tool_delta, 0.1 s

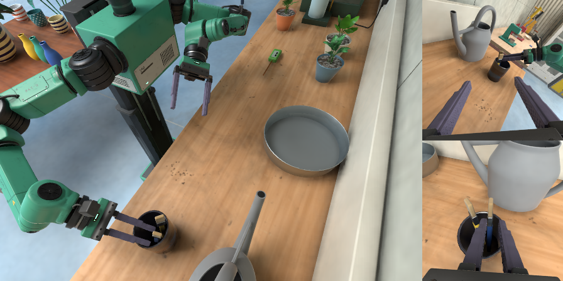R -197 546 106, 75 64 -18, -26 4 -96, 21. L -93 429 409, -13 40 -91, -87 -48 -9, 80. Camera 1584, -6 82 57, 100 8 0

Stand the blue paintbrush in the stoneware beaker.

R500500490 L500500500
